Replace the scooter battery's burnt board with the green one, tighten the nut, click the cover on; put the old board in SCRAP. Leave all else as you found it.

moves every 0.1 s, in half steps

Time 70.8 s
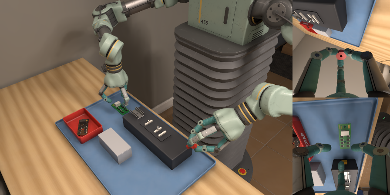C539 R466669453500600499599500514057t500464638i532518637m468519638e451606523 L530646373422562494559570460021t500518647i516491646m484488646e647615376

R517534514503492500500
R505524507
hold
hold
R500498503500500500500
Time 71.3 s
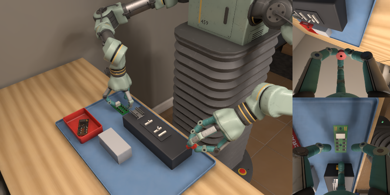C539 R468674455500600500599500517057t500464638i532518637m468519638e451608523 L530646373422562494559570460021t500518647i516491646m484488646e647615376

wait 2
R500508500
R500522500
R500536500
R499542502
R500538503
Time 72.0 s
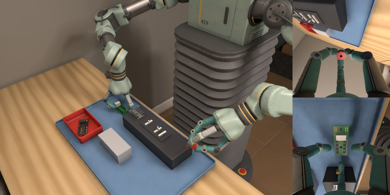C539 R468679454500600500599500517057t500464638i532518637m468519638e452611523 L530646373422562494559570460021t500518647i516491646m484488646e647615376

R500532503502500501500t500502499i496498496m504498496
R500524503506500505500t500504497i499499500m501499500
R499520504511500509500t500504498i495498499m505497499
R499512504511500509500t500500499i499499498m501499497
R499512507508500507500t500501500i498499499m501499499
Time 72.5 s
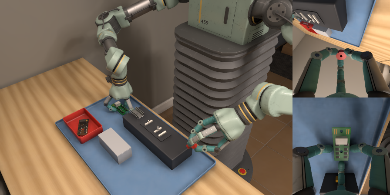C539 R467683455497600504598502517048t500467635i528516636m473516635e453613520 L530646373422562494559570460021t500518647i516491646m484488646e647615376

Rt500502500i496497498m504497499
Rt500504498i494497496m505497497
R502506504t500505497i493496495m506496496
R502504504t500506496i493497496m506496497
R503492505i493495496
